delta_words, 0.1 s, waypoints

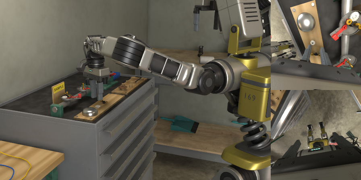R 308 154 1412, 0 100 0, 82 0 57, 110. L -149 401 1207, 0 100 0, -69 0 73, 30. Base. Camera 453, 0 30 95, 100 -1 0

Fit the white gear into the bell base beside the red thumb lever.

R tipaway 0 L right 2 down 3 near 9 ccw 3 B500500500
